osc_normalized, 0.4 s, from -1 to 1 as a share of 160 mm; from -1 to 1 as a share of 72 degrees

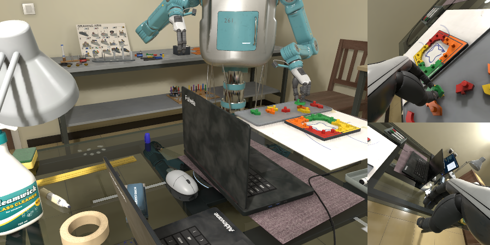R 439 -230 290, 0 0 -100, 97 26 0, 31, tips 15 24 124, 24 70 125, 6 70 125. L 340 297 64, 0 1 -100, -82 -58 0, 2, tips 15 -33 124, 16 -57 125, 6 -44 71. Base. Camera 1711 6 469, -91 -16 -37, -17 99 -1

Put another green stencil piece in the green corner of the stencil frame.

[0.000, 0.000, 0.000, 0.000, 0.000, 0.000, 0.34, 0.000, 0.000, 0.000, 0.000, 0.000, 0.000, 0.000, 0.000, 0.000, 0.403, 0.281, -0.001, 0.003, 0.000, -0.438, 0.99, 0.000, 0.000, 0.000, 0.000, 0.000, 0.000, 0.000, 0.000, 0.000, 0.000, 0.000, 0.000]
